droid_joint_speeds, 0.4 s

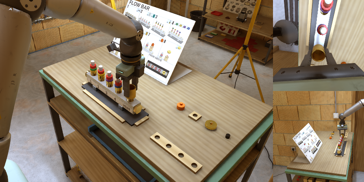R joints -26 29 -17 96 10 56 81, 558 124 136, 0 0 -100, 97 25 0, 39. Torso joints 543. Base. Camera 83 -424 668, 54 59 -59, 74 -67 2

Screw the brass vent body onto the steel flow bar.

[-0.35, 0.08, -0.48, 0.00, 0.29, 0.04, 1.94, 0.73, 0.000, 0.000, 0.000, 0.000]
